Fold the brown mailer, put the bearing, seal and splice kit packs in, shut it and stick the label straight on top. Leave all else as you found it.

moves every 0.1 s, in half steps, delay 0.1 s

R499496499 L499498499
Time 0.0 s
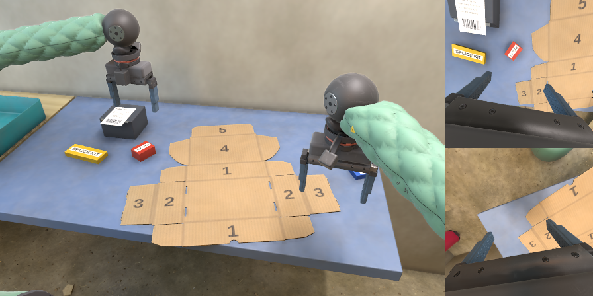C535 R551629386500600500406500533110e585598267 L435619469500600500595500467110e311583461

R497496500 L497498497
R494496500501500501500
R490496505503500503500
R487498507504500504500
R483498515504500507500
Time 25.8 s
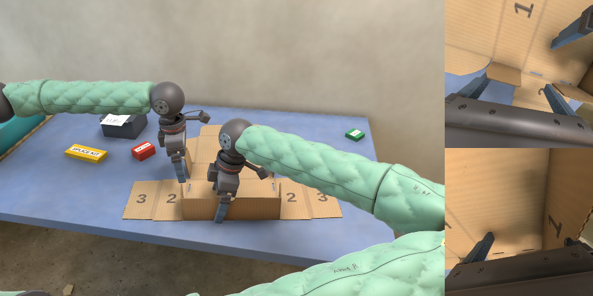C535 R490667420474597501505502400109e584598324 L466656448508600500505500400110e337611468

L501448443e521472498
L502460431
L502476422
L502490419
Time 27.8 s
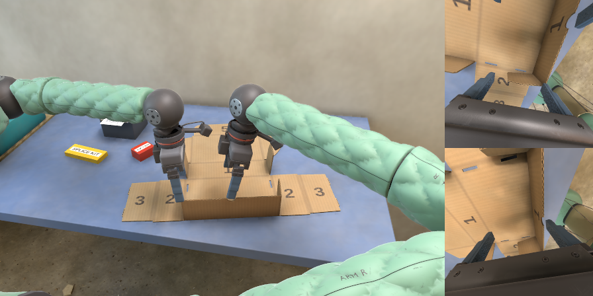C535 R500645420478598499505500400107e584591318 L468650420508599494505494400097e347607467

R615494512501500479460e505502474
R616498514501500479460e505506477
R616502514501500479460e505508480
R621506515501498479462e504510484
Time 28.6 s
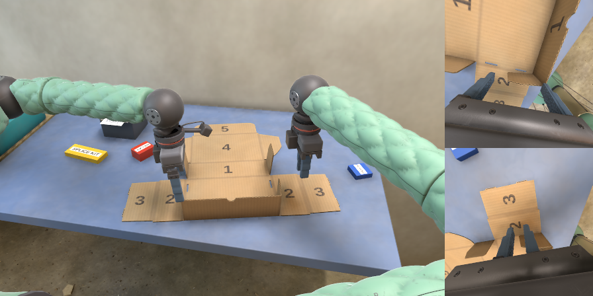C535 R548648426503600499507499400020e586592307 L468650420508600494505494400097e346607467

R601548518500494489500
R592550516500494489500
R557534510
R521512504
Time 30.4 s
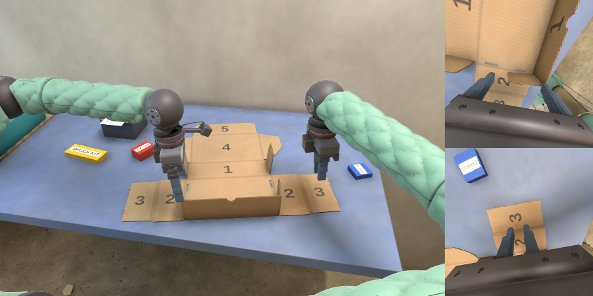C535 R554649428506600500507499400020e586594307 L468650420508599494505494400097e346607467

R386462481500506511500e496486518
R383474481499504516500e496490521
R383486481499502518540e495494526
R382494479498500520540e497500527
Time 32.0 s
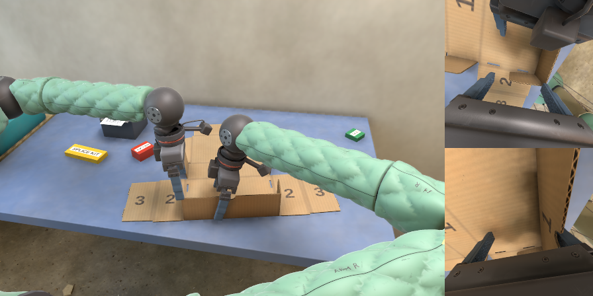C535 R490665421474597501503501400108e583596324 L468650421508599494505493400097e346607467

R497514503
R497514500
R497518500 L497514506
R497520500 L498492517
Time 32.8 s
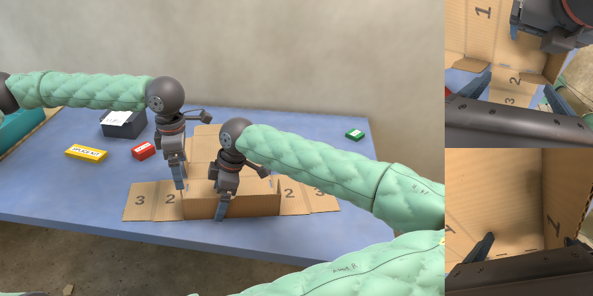C535 R490667422474597502503502400108e583598325 L468645431507600497505497400110e345604467

L495500613e476512502
L497524591503502497500e482520502
L496550565
L497572530504502498500
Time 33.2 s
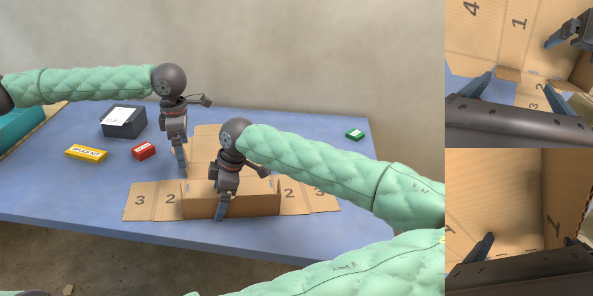C535 R490667422474597502503502400109e583597324 L467648452508600498504498400110e339605467

L499570504504502498500
L500544494
L497516497
L497498497501500499500
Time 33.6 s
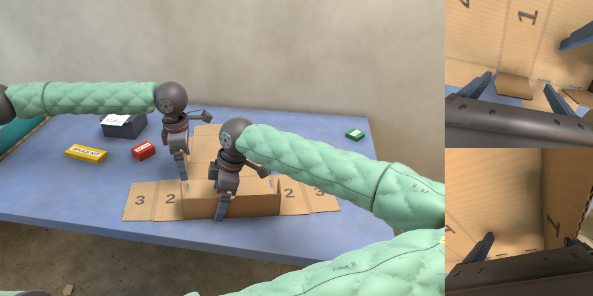C535 R490667422474597502503502400109e583597324 L467660454508600500503499400110e338612468

L499498499
hold
hold
hold
L497498492
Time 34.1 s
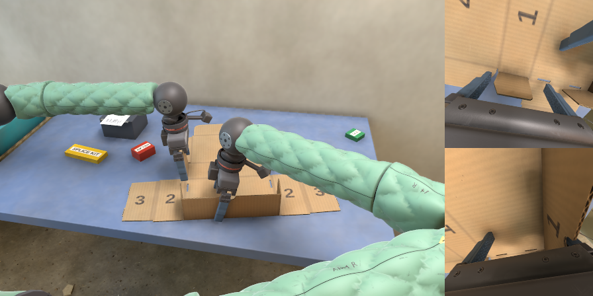C535 R490667422474597502503502400109e583597324 L467660454509600500503500400110e337612468

L497496486
L498484482
L499468480
L499452469
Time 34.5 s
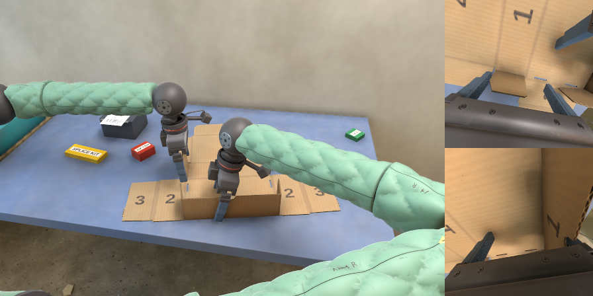C535 R490667422474597502503502400109e583597324 L467658451509600500503500400110e337612468

L500446456e511472500
L501448441
L501458429
L499476419
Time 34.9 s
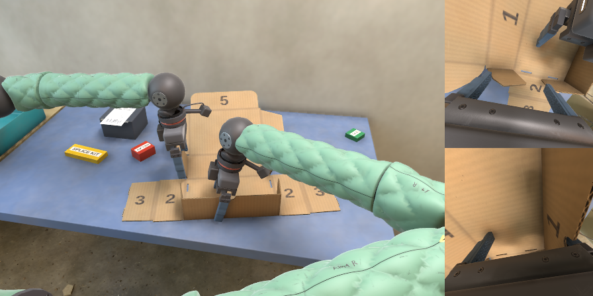C535 R490667422474597502503502400109e583597324 L467649442509600501503500400110e339606468

L499490417
L501506424e530502498
L501518435
L500522456496500502500
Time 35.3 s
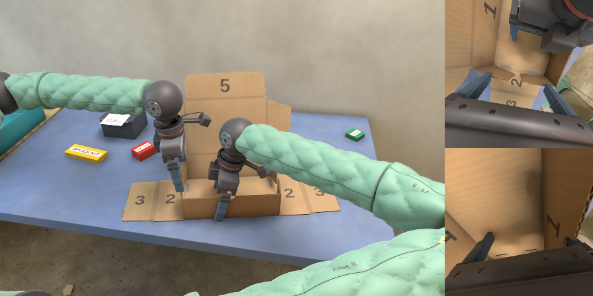C535 R490667422474597502503502400109e583597325 L468648427509600501503501400110e344604467

L499520477493500504500
L500518489
L500520492496502502488
R499520499 L498522493
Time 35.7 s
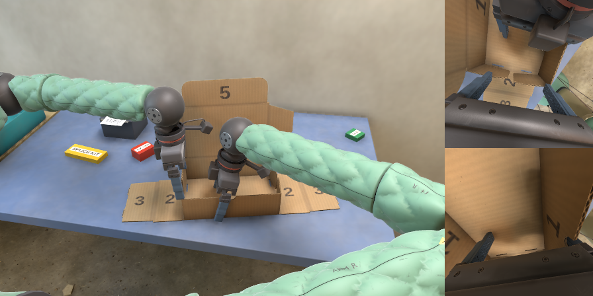C535 R490667422474596502503503400110e583598324 L468649423507600500504499400108e347604467

L497524494
L498524496
hold
hold
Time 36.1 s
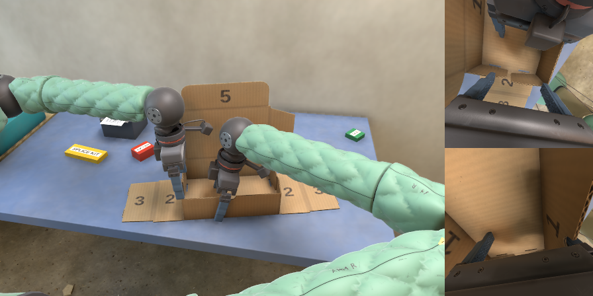C535 R490667422474597501503502400110e583598325 L468650422508600496503496400096e347606467

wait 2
R499506499497498500500 L497522506504500501494
R500488500497496500500 L497522509
R511450497497496497500e497482500 L497522509
R525408496496498496500e498462487
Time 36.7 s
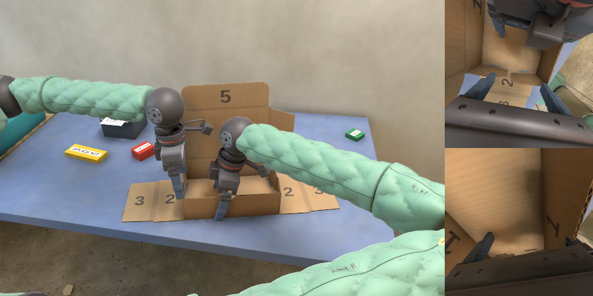C535 R490666422474597501504502400108e583598325 L468650423508600496503496400090e346606467

R538386498497500494500
R551396501498500493460
R577434506500500486460
R602470511499500480460e504492476
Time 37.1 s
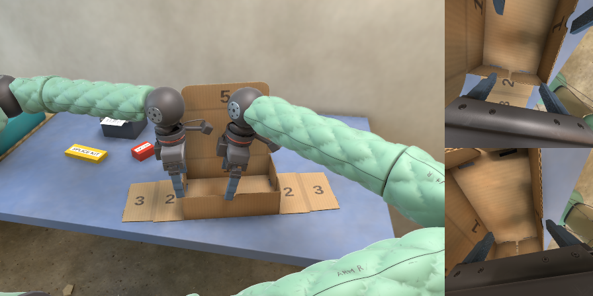C535 R498647422477597499505500400108e583591320 L468650423508600496503496400089e346606467

R615494512501500479460e504498476
R619498514501500479460e505500474
R615502512501500479466e505506480
R619506514501500479500e504510484
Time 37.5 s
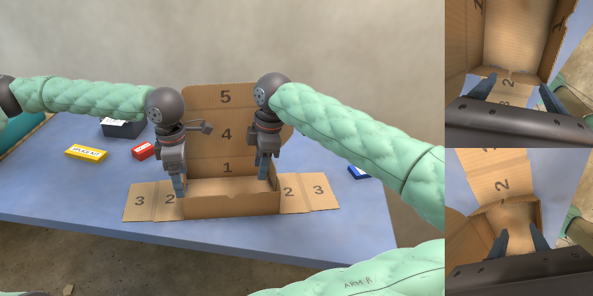C535 R521643425490600499505500400033e584590314 L468650423508600496503496400089e346606467

R616518517501498482500e505516486
R612530518500494486500e504516493
R614540519498492487500e504518496
R607542518500494489500e502516504
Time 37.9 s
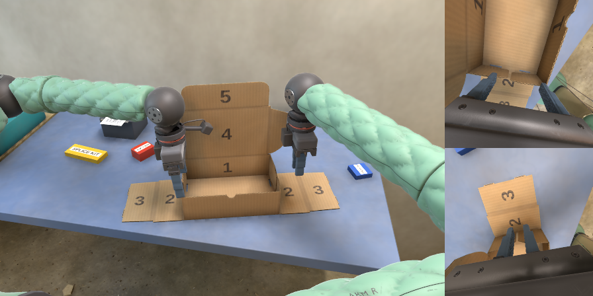C535 R545647428502600499507499400020e585592309 L468650423508600496503496400089e346606467

R601548518500494489500e502518507
R595554516500494489500e502520510
R570556511e502522510
R543552504e500518514
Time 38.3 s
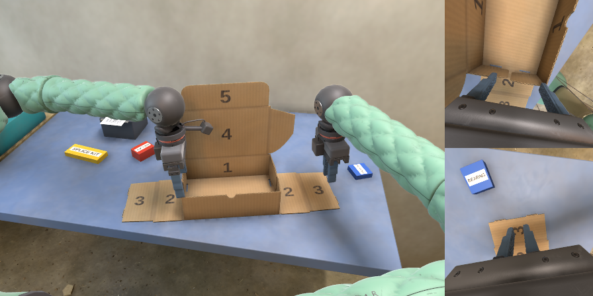C535 R567657432509600499511497401020e586596309 L468650423508600496503496400089e346606467

R518532501
hold
R497500500
hold
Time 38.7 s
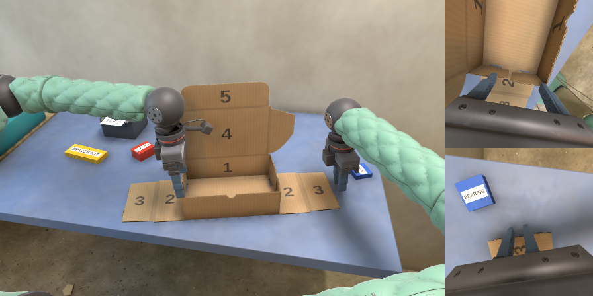C535 R573664432511599499512497401020e586598308 L468650423508600496503496400089e346606467

R497498500
hold
R496502499 L497520503504500501504
R492510500
R490514499
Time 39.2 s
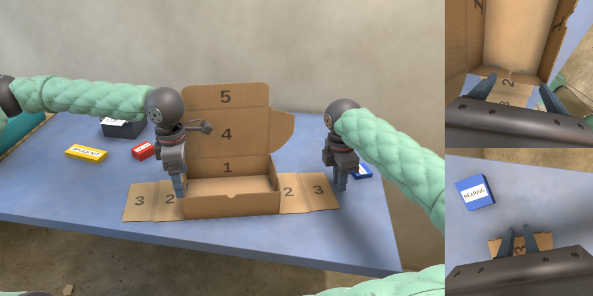C535 R573665432511599499512498401020e586598309 L468650423508600497503496400089e346606467

R490510499
R487504499
R484500499
R484500499
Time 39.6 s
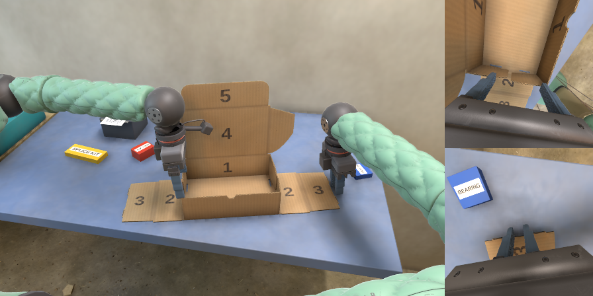C535 R571667432511599499512498401020e586599309 L468650423508600497503497400093e346606467

R487500499
R489496497506498503500
R489492497518498504500
R489486497526504505500
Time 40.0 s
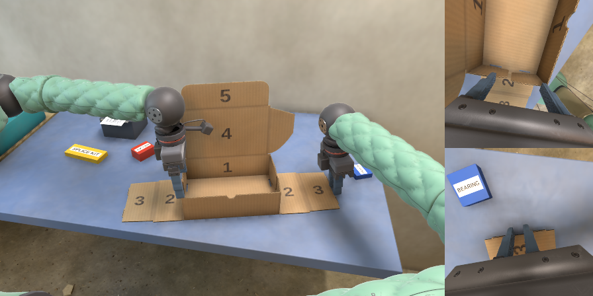C535 R570667432511599501511499401020e586599308 L468650423507600497503497400093e346606467

R489482497524516504500
R487476499516518509500
R484468499506510522500
R479464499499502533500
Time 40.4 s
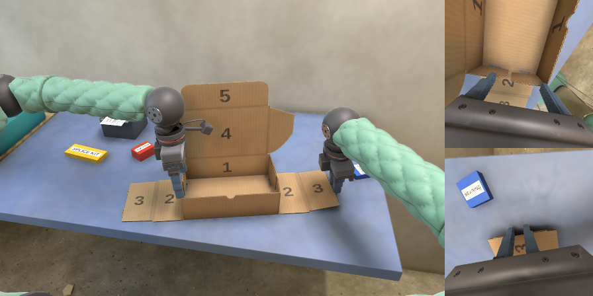C535 R570664432510598515503515401020e587601300 L468650423507600497502497400093e346606467

R473462499492496534500e499494513
R463464498488494533500e497488530
R448464500484490534500
R438474499483490533500
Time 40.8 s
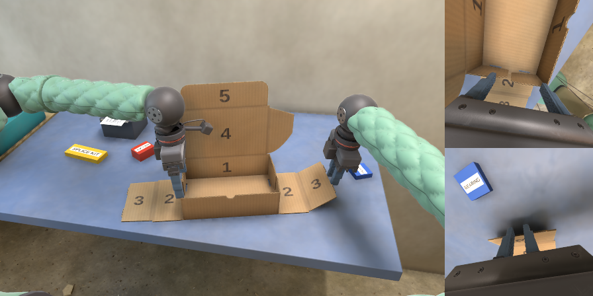C535 R566657432489599511501511401020e587600301 L468650423507600497502497400093e346606467

R439484497485492530500
R450510497489500523516
R466544498493508510500
R474538498492516503540e499506516
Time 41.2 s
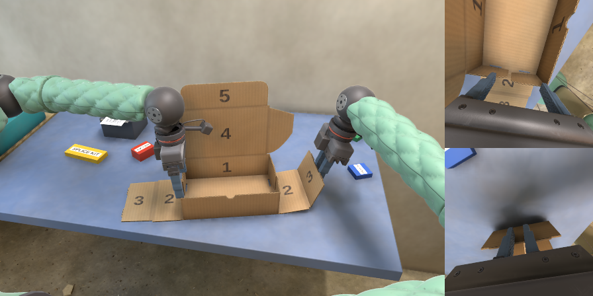C535 R555654432469595500504502400020e587600306 L468650423507600497502496400093e346606467

R476488496489524500534e498490514
R467446497486528500540e496480516
R453438497484530502500e495480523
R438452496486532503500e495480520
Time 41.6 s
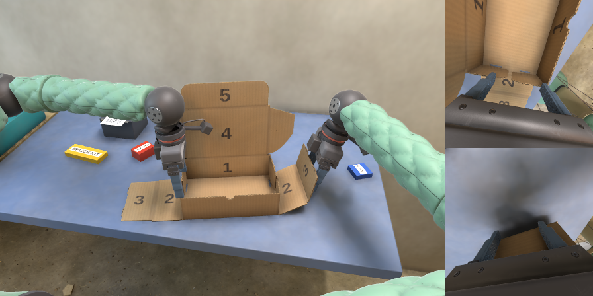C535 R550655432468595498489494401090e586599308 L468649423507600497502497400093e346606467

R422462495486534503500
R415478497490534496500
R417492501493532487500
R431506501501528479500
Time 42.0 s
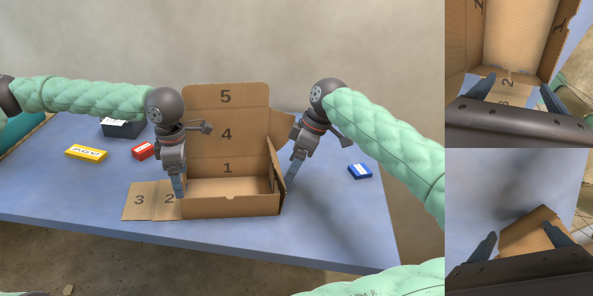C535 R536648431467594497467485407096e586595310 L468650423507600497502496400093e346606467

R448524500508524471500e494484521 L499522504503498500500
R465540500513520469500e496488513
R482548499517518467500
R496544499523510467500
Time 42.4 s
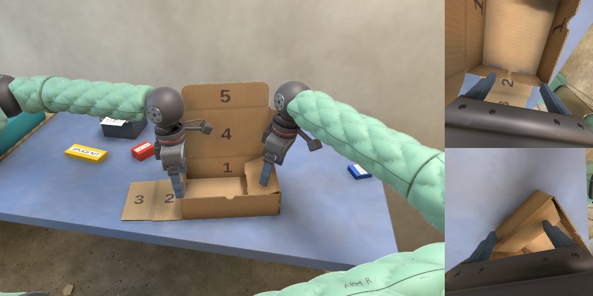C535 R525651431484599504450495414096e584591314 L468650423508600496502496400093e346606467

R503534500525496468500
R508518500518482475500
R511504503509470484500
R511498505498462490500e499500507
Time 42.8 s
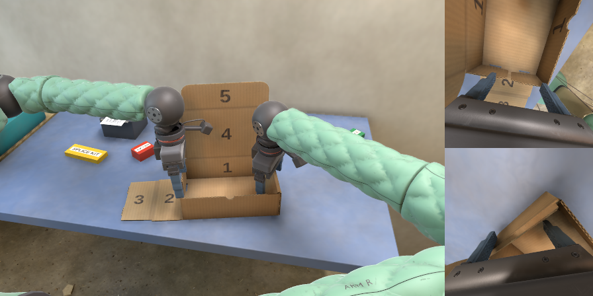C535 R525658431505598519451519415097e585592312 L468650423507600496502496400093e346606467

R510496507491458492500e498492514
R510496507494458489500e496494516
R509494505501462487500e497498509
R507492504511478486500
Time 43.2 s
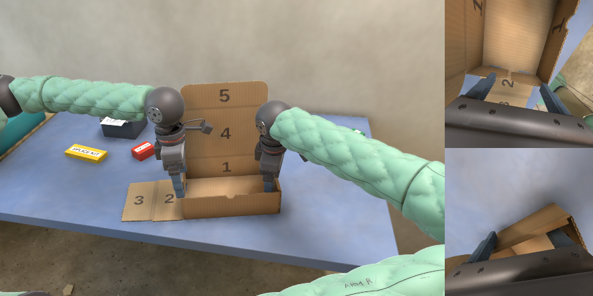C535 R528658432505598518473518406096e585591312 L468650423508600497503496400093e346606467

R510490504521498487500
R513488504528510485500
R513484507534514485500
R510482510536512482500
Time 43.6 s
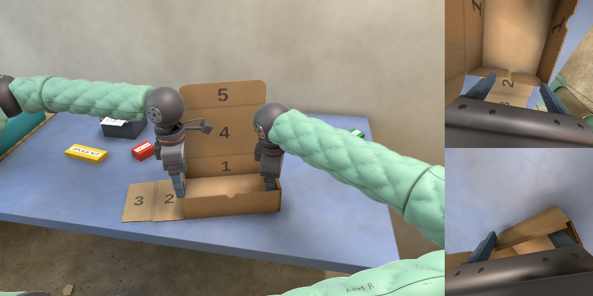C535 R528657433510596527472529408097e585592309 L468650423508600497504496400093e346606467

R505482513536508479500
R499484513533500474500
R495486511527490468500
R492490509516480466500e499496510
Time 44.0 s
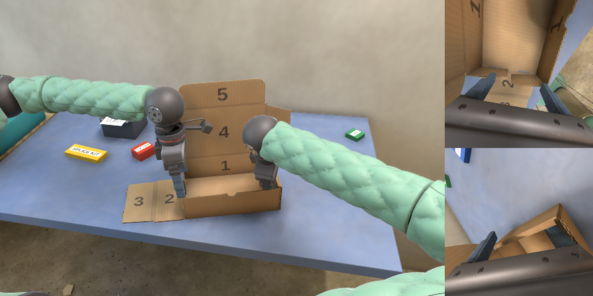C535 R529654435524585547471552420097e586594306 L468650423508600497504496400094e346606467

R492496506501474470500e495490520
R494506503488476481500e494490524
R500516500480484492500
R504524498480492498500
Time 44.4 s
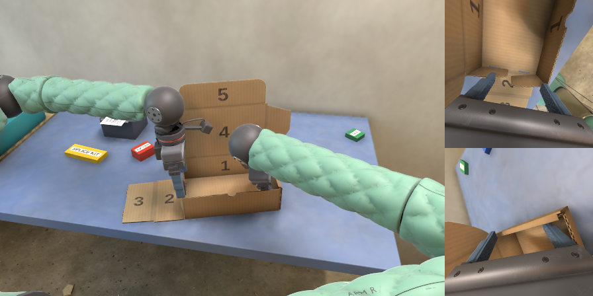C535 R526653436531580552492557418096e585592309 L468650423508600497504496400093e346606467

R506530500486496500500
R507536501487496499500
R507536501
R507534501490498499500
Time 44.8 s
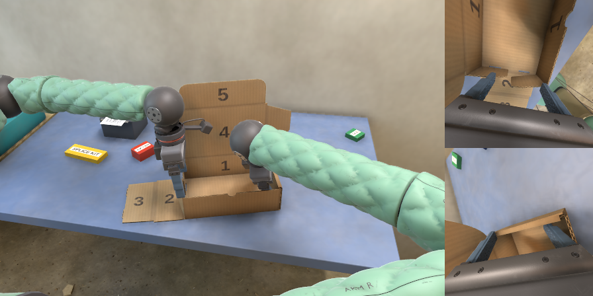C535 R526655435529583547495551414098e585591310 L468650423509600497504496400094e346606467

hold
hold
R497498509483492512500 L496522502503502503503
R485468513475488523500e495476514 L496516502
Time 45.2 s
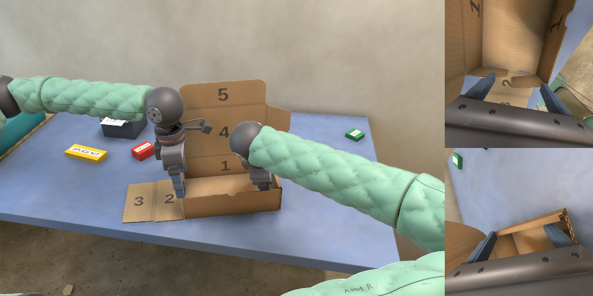C535 R526655435529582548495552415097e585592310 L468650423508600497504496400094e346606467

R468458505470484526500 L494492503
R453462486472482521469 L484468502503502503460
R461482480478484515500 L449470499503500506460
R477500481480486509500 L414488495502500510460
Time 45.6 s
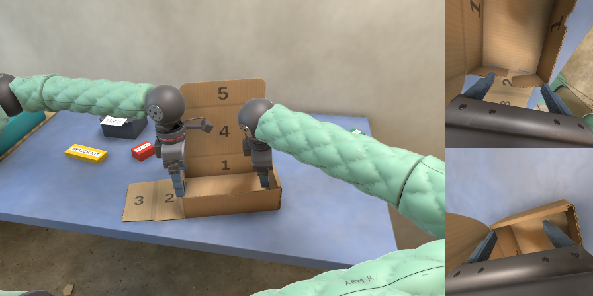C535 R521650437511593536496536407096e584588312 L468648424507600497503497400097e346605467

R487512488483488506500 L395516497500500511460e425506501
R491518492482488505500 L392526500499500513460e422506498
R491530489478486506500 L391528502499500513463
R490540488472486506500e491500544 L395528500499500513500
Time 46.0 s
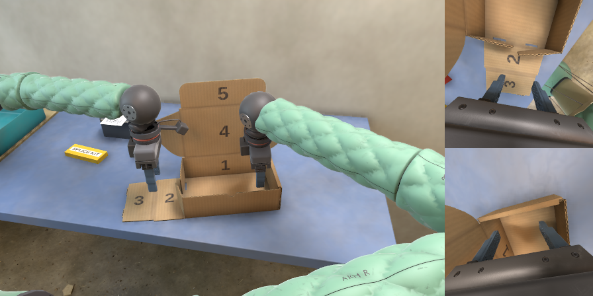C535 R518651434503597523504523403071e584588315 L448649423499600498503498400054e331603467

R495556487469490504500e489502555 L401536500499500513500
R500564489470496499500e488506560 L412544500500500511500
R500554492480500498500 L439554497
R498532496 L465556497
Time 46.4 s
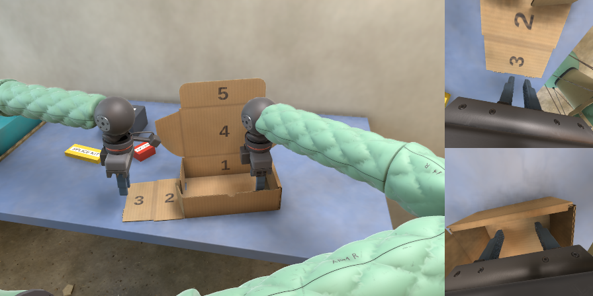C535 R517662432499600503510503401065e582588323 L429656424491600497504498400020e315606465

R499516499 L487536496499500501500
R500512497
R499514499
R499518499
